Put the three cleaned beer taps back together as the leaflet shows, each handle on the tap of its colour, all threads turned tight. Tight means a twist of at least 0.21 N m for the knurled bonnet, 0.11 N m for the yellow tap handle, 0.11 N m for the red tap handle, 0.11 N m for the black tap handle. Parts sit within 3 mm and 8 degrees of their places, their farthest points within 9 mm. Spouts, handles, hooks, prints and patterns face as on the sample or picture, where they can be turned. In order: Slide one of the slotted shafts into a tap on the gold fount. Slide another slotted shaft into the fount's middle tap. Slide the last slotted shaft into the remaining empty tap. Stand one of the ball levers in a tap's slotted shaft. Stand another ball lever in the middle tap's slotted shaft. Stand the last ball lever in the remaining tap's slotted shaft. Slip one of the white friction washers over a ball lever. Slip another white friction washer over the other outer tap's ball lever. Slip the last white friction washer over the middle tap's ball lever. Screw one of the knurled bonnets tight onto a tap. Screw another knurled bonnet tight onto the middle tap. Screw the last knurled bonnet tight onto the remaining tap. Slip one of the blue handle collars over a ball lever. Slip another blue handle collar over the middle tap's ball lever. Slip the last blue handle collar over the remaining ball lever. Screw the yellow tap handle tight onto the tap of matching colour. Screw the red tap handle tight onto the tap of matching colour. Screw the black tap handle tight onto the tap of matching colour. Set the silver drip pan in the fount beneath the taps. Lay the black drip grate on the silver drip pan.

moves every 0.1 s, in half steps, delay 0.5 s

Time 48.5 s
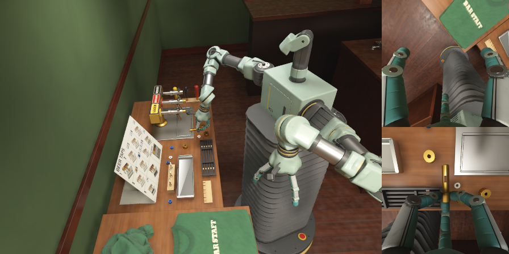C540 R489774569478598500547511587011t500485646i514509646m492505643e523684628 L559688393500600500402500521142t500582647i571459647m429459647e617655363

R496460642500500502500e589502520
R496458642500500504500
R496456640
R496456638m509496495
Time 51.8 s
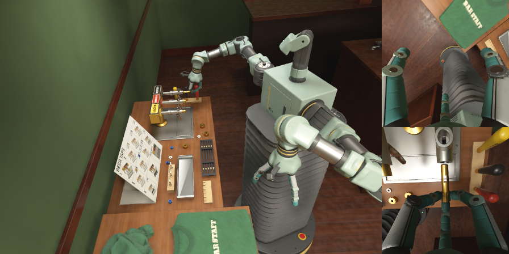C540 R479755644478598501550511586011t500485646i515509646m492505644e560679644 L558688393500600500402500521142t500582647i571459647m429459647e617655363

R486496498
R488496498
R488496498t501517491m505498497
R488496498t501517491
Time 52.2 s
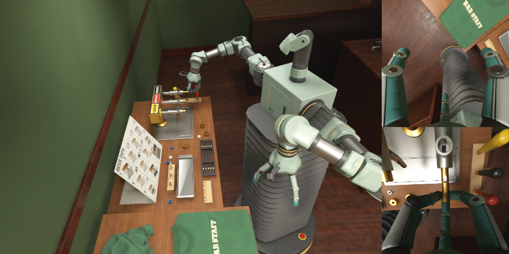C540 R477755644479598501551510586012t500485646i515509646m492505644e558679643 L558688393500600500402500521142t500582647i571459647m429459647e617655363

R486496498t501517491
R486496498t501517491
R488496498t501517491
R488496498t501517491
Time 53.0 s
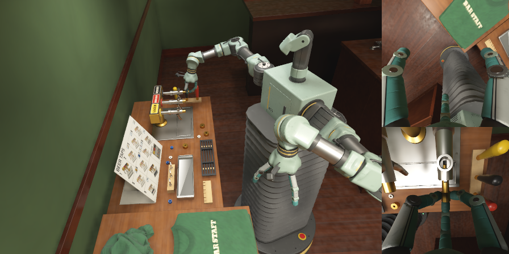C540 R472755644479598501551510586012t500485646i515509646m492505643e553679642 L558688393500600500402500521142t500582647i571459647m429459647e617655363

R488496498t501517491
R488496498t501517491
R490496498t501517491
Rt501517491
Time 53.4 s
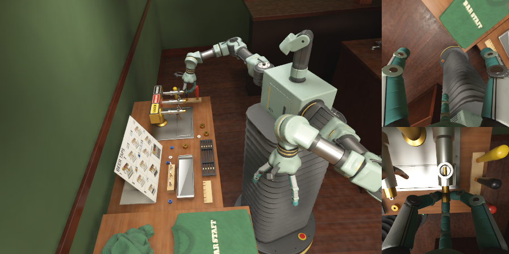C540 R470755644479598501551510586012t500485646i515509646m492505643e551679641 L558688393500600500402500521142t500582647i571459647m429459647e617655363

Rt501517491
Rt501517491
Rt502517491
Rt502517491
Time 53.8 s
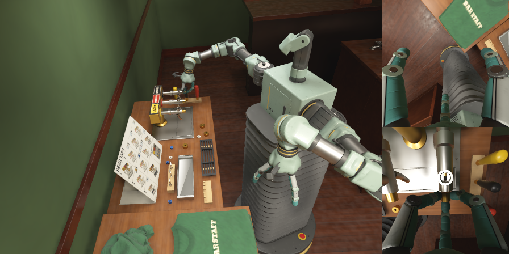C540 R467755644479598501551511586012t500485646i515509646m492505644e548679641 L558688393500600500402500521142t500582647i571459647m429459647e617655363

Rt501513493i486484489m503498498
Rt500504498i495494497m501499499
Rt500499500i501500500m499500500
R500496500t500498500i502501500m498501500
Rt500497500i503501500m497502500
Rt500496500i504501500m496502500
Rt500495500i505501500m492504502
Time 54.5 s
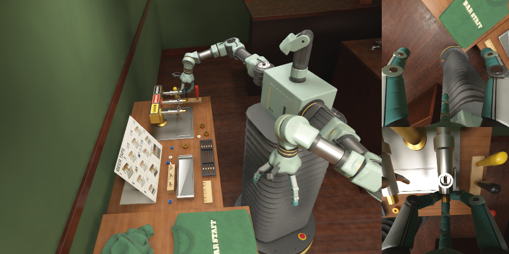C540 R466755644479598501551510586012t500485646i515509646m492505644e547679640 L558688393500600500402500521142t500582647i571459647m429459647e617655363

Rt500494500m493504502
Rt500495500i503501500m494503502
Rt500498500
Rt500501500m498501501
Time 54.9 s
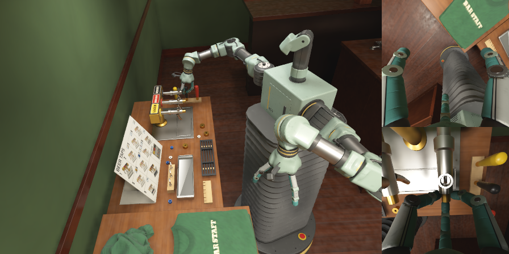C540 R466755644479598501551510586017t500482646i517511646m490506644e547679640 L558688393500600500402500521142t500582647i571459647m429459647e617655363

Ri499499500
hold
hold
Ri499499500
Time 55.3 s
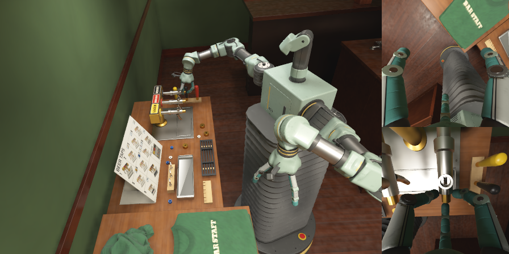C540 R466755644479598501550511586030t500476646i521512646m482510645e547679640 L558688393500600500402500521142t500582647i571459647m429459647e617655363

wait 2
R512474498t500501500i498499499m502499499
R524450495t500506498i491495496m509495496
R533430477500500498500t500512495i484491492m516491492
R541426451t500516493i480489489m520489489
R536436413500500496500t500498501i503501502m497502502e524498505 Le498498500
R529450383500498496500t500491505i511506507m488507507e506502502
R514466364500498494500
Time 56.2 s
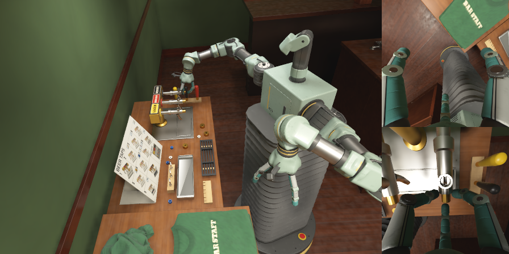C540 R466754644479598501551510586029t500477646i520512646m481511646e547679640 L558688393500600500402500521142t500582647i571459647m429459647e617655363

R506480356i506504503
R498490354500500494500
R494500352500500494500
R490506352500498494500
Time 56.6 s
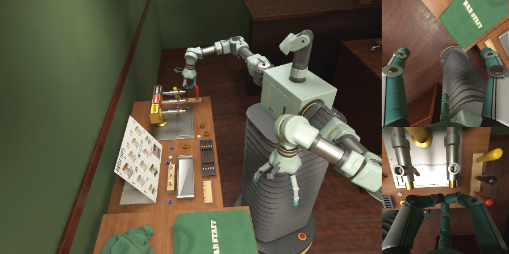C540 R472744638480598501551510586001t500489642i507503640m494503640e554678642 L559688393500600500402500521142t500582647i571459647m429459647e617655363

R484510352500498494500
R482514354500498494500
R478518355500500494500e388506443
R476522357498500494500e386504433
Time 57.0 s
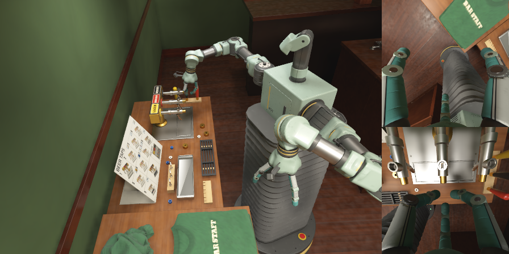C540 R473740615482598501550508586025t500479647i518510647m482510647e549678641 L558688393500600500402500521142t500582647i571459647m429459647e617655363

R474522357
R472524359500498496500
R470526359500498496500
R470530361500498494500
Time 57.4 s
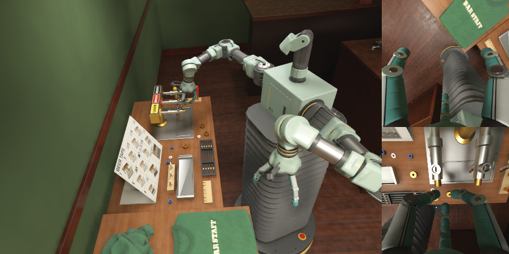C540 R471742592486599501550506586025t500479647i518510647m482510647e534679635 L558688393500600500402500521142t500582647i571459647m429459647e617655363

R468532361
R466534361500498494500
R466536361
R464538363498498496500
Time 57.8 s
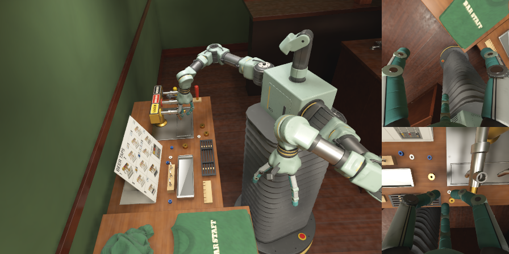C540 R467746568489599501550505586025t500479647i518510647m482510647e517680623 L558688393500600500402500521142t500582647i571459647m429459647e617655363

R464540365498500496500
R462540365498500496500
R462542367500500496500
R460544369500498496500
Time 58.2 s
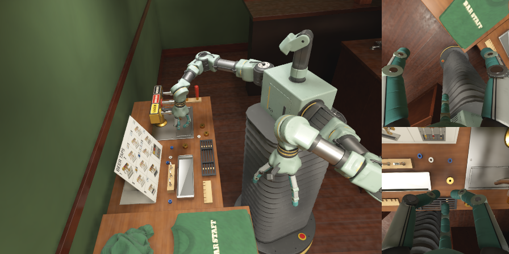C540 R462751545492600501549503587025t500479647i518510647m482510647e501683606 L558688393500600500402500521142t500582647i571459647m429459647e617655363

R461546373500498496500
R465546385498498496500
R469542401
R478536427498500498500
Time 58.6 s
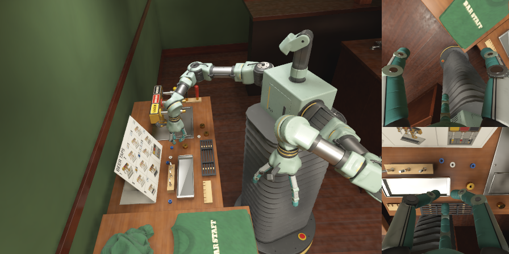C540 R455759520496600500549502587025t500479647i518510647m482510647e489689579 L558688393500600500402500521142t500582647i571459647m429459647e617655363

R485530450
R491518474
hold
hold
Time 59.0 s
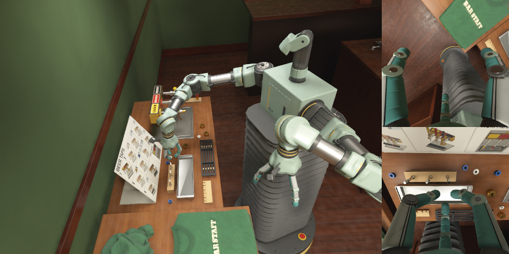C540 R450766502499600501548500588025t500479647i518510647m482510647e486693561 L558689393500600500402500521142t500582647i571459647m429459647e617655363

hold
hold
hold
hold
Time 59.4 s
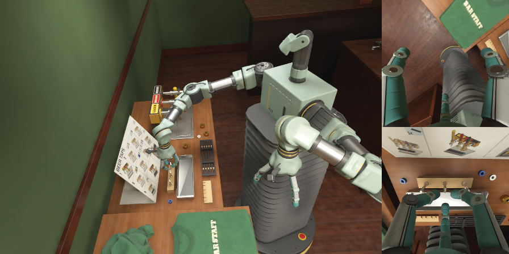C540 R447772491500600500548500588025t500479647i518510647m482510647e486697548 L559689392500600500402500521142t500582647i571459647m429459647e617655363

hold
hold
R502498506
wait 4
R504514502
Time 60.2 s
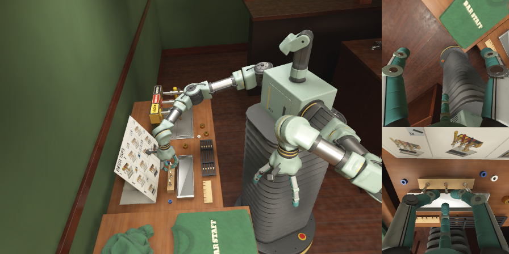C540 R446772491500600500548500588025t500479647i518510647m482510647e486697548 L559689393500600500402500521142t500582647i571459647m429459647e617655363

R506530502
R506540502
R504538502
R502532502
R502524502
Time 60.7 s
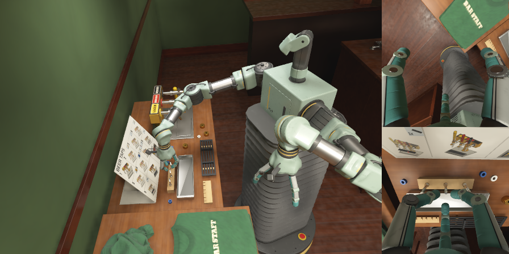C540 R446772491500600500548500588025t500479647i518510647m482510647e486697548 L559689393500600500402500521142t500582647i571459647m429459647e617655363

hold
R502506504
hold
Rt500505500i496498500m504498500
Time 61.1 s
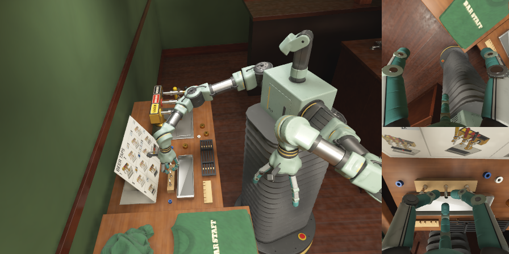C540 R447779491500600500548500587025t500479647i518510647m482510647e487700547 L559689393500600500402500521142t500582647i571459647m429459647e617655363

Rm505497500
Rt500505500i496498500
Rt500505500i496497500m505497500
Rt500505500i496497500m505497500
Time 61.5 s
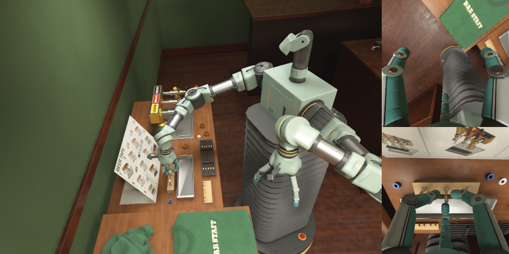C540 R447781491500600500548500588025t500479647i518510647m482510647e488703546 L559689393500600500402500521142t500582647i571459647m429459647e617655363

R502496502t500505500i495497500m505497500
Rt500505500i495498500m505497500
Rt500505500i495498500m505497500
Ri499500499m501500499
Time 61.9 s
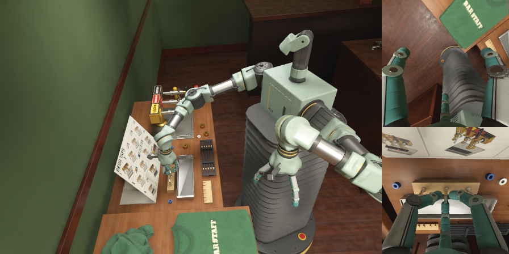C540 R447781491500600500548500588016t500485647i514508647m487508647e488703546 L559689393500600500402500521142t500582647i571459647m429459647e617655363

Rt500503498i494497497m506497496
Rt500506496i490494494m510494493
Rt500508495i487492492m513492492
Rm513493493
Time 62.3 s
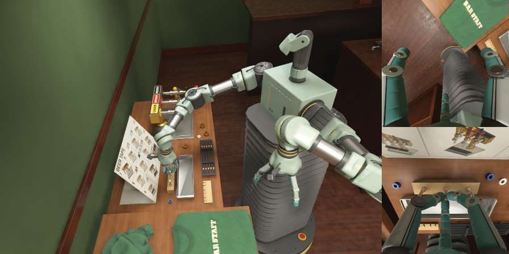C540 R447781491500600500548500587005t500490647i510506647m491505648e488703546 L559689393500600500402500521142t500582647i571459647m429459647e617655363

Ri488494493m512494493
hold
Rm512495493
hold
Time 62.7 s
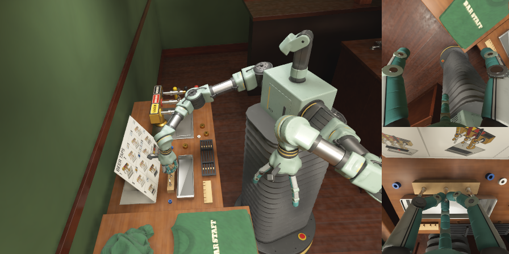C540 R447781491500600500548500587003t500492646i509505647m492504647e488703546 L559689393500600500402500521142t500582647i571459647m429459647e617655363

hold
R502478502
R504458504
R504436508
R504422516
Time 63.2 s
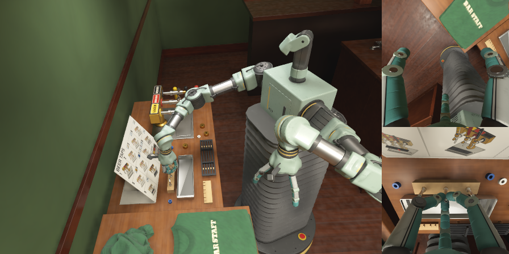C540 R447781491500600500548500588002t500492646i509505647m492504647e488703546 L559689393500600500402500521142t500582647i571459647m429459647e617655363

R509410540
R514400566
R521402595
R523408613
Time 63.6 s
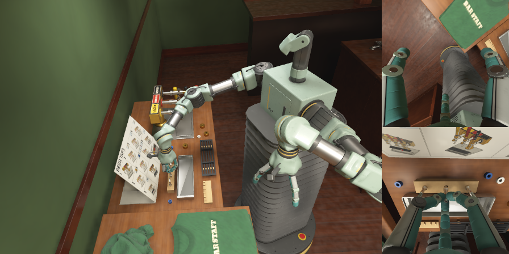C540 R447778491500600500548500587002t500492646i509505647m492504647e487701546 L559689392500600500402500521142t500582647i571459647m429459647e617655363

R525418625
R526426629502500498500
R524432633t500505497i487495493m513498494
R522438635
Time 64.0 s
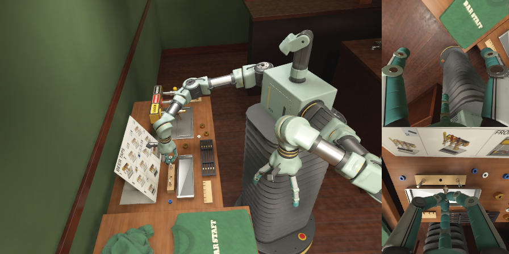C540 R448764497499600500548500588002t500492646i509505647m492504647e485693555 L559689392500600501402500521142t500582647i571459647m429459647e617655363

R522442637t500504497i486495492m513500494
R520444638
R520446640t500504498
R518448642i487495493
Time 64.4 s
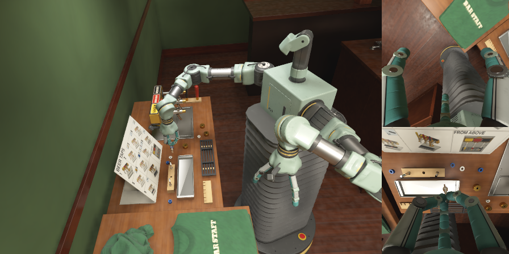C540 R451751517499600500548500588000t500495645i510504647m492501646e487684575 L559688393500600500402500521142t500582647i571459647m429459647e617655363

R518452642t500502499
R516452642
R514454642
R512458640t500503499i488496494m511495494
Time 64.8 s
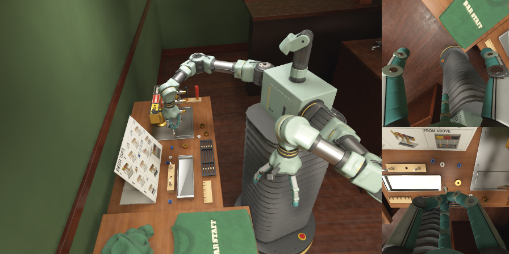C540 R454741539500600501548500588000t500496644i509504646m492502646e494677595 L559688393500600500402500521142t500582647i571459647m429459647e617655363

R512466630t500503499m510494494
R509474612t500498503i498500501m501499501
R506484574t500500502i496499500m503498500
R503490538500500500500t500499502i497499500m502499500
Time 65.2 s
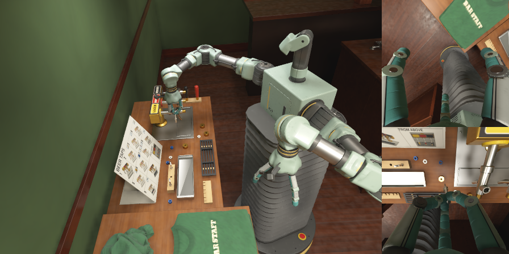C540 R456734562500600500548500588000t500497644i507503645m494504646e505673611 L559688393500600500402500521142t500582647i571459647m429459647e617655363

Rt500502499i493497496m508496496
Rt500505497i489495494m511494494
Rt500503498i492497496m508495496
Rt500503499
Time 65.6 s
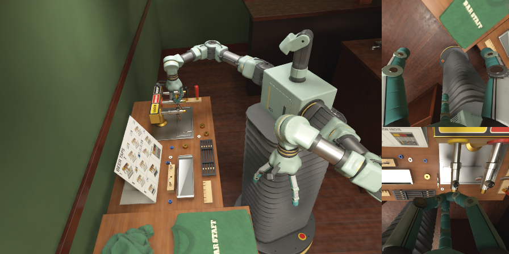C540 R457729583500600500548500588000t500495646i509504647m492505648e515672622 L559688393500600500402500521142t500582647i571459647m429459647e617655363

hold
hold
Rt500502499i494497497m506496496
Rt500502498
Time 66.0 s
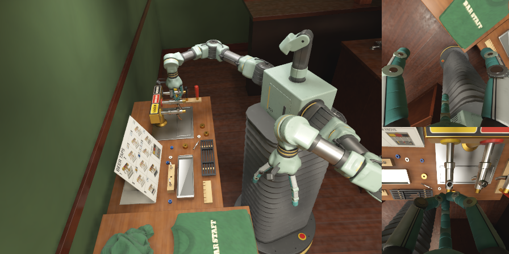C540 R457728586500600500548500588000t500495646i508504647m493505648e517672623 L558688393500600500402500521142t500582647i571459647m429459647e617655363

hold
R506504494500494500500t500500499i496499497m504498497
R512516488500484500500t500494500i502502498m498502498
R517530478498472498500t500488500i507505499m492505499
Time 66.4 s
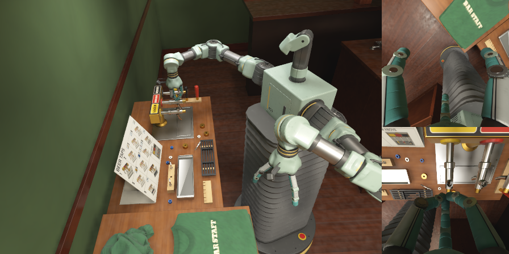C540 R457728586500600500548500588000t500494646i508504648m493504648e517672623 L558688393500600500402500521142t500582647i571459647m429459647e617655363

R523542469498462498500t500488501i508506500m491506500
R527548463498456498500i507504501m492504501
R529554459498452498500
R529554457498452498500m499500500
R529556457496452498500t500501500i500499500
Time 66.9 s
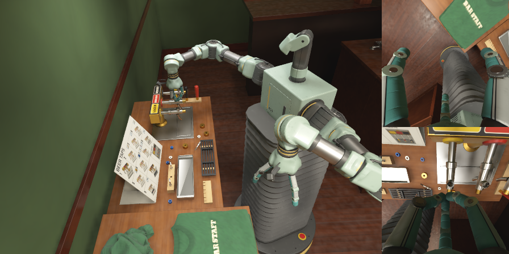C540 R458730584500600500542500591005t500489646i509505646m491506646e517673623 L558688393500600500402500521142t500582647i571459647m429459647e617655363

R529556459496452498500t500501500i499500500
R527556459496452498500
R527556459496450498500
R527556459496450498500
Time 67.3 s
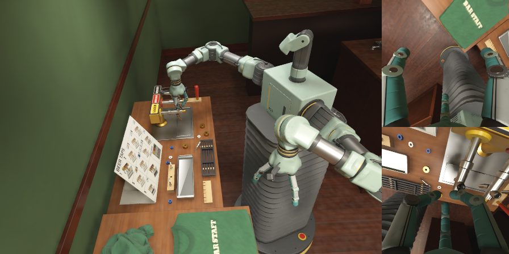C540 R462738579501600500521500598021t500481647i516509647m484510647e516675623 L558688393500600500402500521142t500582647i571459647m429459647e617655363

R527556459496450498500
R529556461496452498500
R529558461496452498500
R527558461496452498500
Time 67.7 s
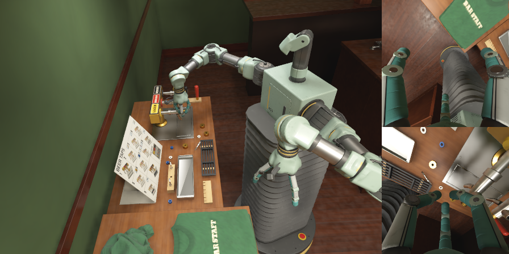C540 R466747572503600498494502600020t500482647i515509647m484509647e515677622 L558688393500600500402500521142t500582647i571459647m429459647e617655363

R527558461496452498500
R527558461494450498500
R527558461494450500500
R525558463494452500500
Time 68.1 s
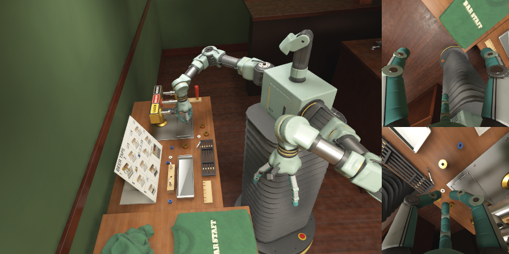C540 R470757565505600498467504594020t500482647i515509647m484509647e512680619 L558688393500600500402500521142t500582647i571459647m429459647e617655363

R525558463494452500500
R525558465494452500500
R521556467494456500500e477522469
R519550473496460500500
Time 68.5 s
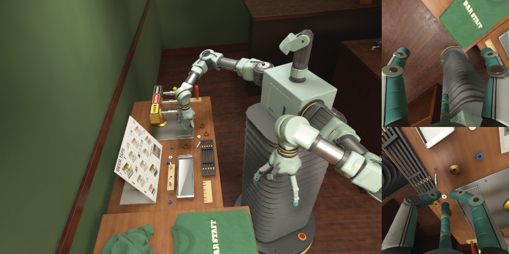C540 R474767559507600497442507581020t500482647i515509647m484509647e509684616 L558688393500600500402500521142t500582647i571459647m429459647e617655363

R513540480496468500500
R510530488498476500500
R506518494498486500500
R504508498
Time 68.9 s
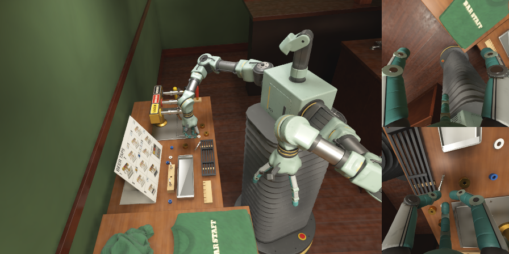C540 R478777553508600495423509563020t500482647i515509647m484509647e506688612 L558688393500600500402500521142t500582647i571459647m429459647e617655363

hold
hold
hold
hold
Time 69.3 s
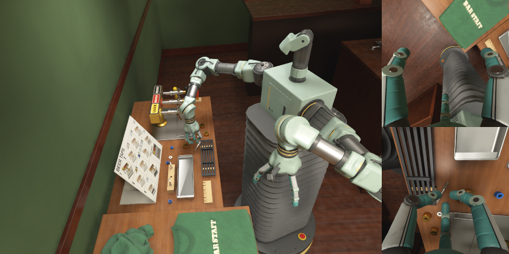C540 R480784550509599495413510548020t500482647i515509647m484509647e504691608 L558688393500600500402500521142t500582647i571459647m429459647e617655363

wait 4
R502498500
hold
hold
R502518500
R502538502502500502500
R504550504
R504548504
R502532504500500502500
hold
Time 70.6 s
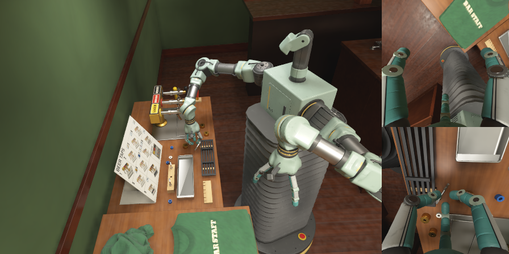C540 R481785549509599495412510546020t500482647i515509647m484509647e503692608 L558688393500600500402500521142t500582647i571459647m429459647e617655363

hold
hold
hold
R502500500
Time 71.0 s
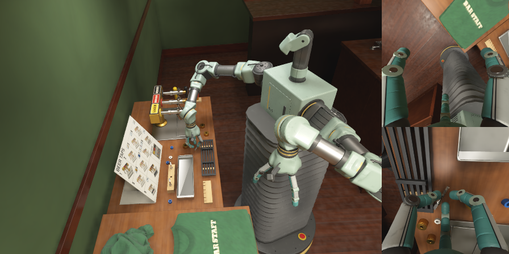C540 R481792550509600496412510546020t500482647i515509647m484509647e503695606 L558688393500600500402500521142t500582647i571459647m429459647e617655363

R502504500
R502508500
R502510502
R502512502
R502512502
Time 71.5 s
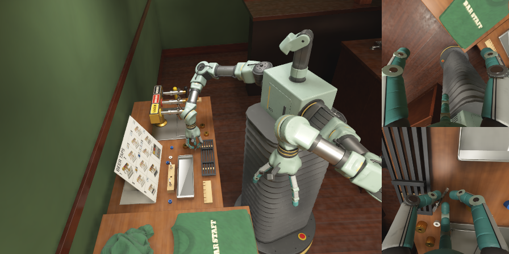C540 R481794550508600496412509546020t500482647i515509647m484509647e503696605 L559688393500600500402500521142t500582647i571459647m429459647e617655363

R502510500
hold
hold
hold
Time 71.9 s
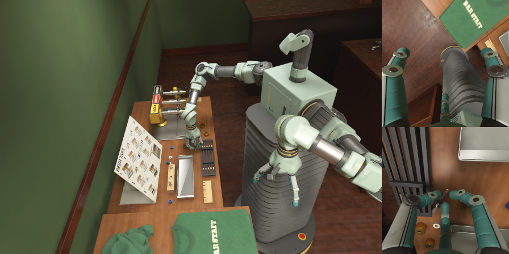C540 R481795550508600496412509546020t500482647i515509647m484509647e503697605 L558688393500600500402500521142t500582647i571459647m429459647e617655363

Rt500504500i496497500m504498500
Rt500505500m505497500
Rt500505500i495497500
Rt500505500i495497500m505497500
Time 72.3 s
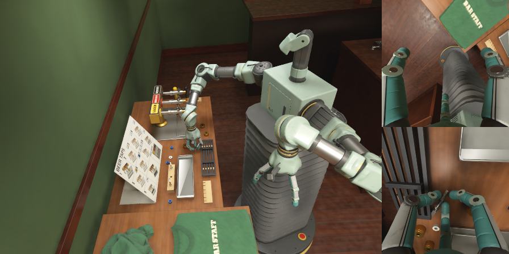C540 R481797550508600496412509546020t500482647i515509647m484509647e503698604 L559688393500600500402500521142t500582647i571459647m429459647e617655363

Rt500505500i495497500m505497500
Rt500499500i495497500m505497500
Rt500499499i495497499m506496499
R502500502t500503499i498498499m503498499
Rt500507497i495497496m505496496
